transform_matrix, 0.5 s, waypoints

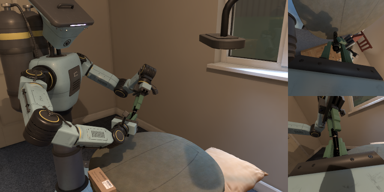R 416 -98 156, 22 97 7, 97 -21 -13, 17. L 428 -63 185, -23 -66 -72, 53 -70 47, 31. Camera 609 -1131 610, -12 94 -32, 99 12 -3
right matrix: 0.110 0.969 0.222 0.416 -0.095 -0.212 0.973 -0.098 0.989 -0.128 0.068 0.156; gripper: 0.017
left matrix: 0.815 0.530 -0.233 0.428 0.269 -0.702 -0.659 -0.063 -0.513 0.475 -0.715 0.185; gripper: 0.031

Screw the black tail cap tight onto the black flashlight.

right matrix: 0.110 0.969 0.222 0.416 -0.095 -0.212 0.973 -0.098 0.989 -0.128 0.069 0.156; gripper: 0.000
left matrix: -0.075 0.970 -0.232 0.428 0.744 -0.100 -0.660 -0.062 -0.664 -0.222 -0.714 0.185; gripper: 0.027
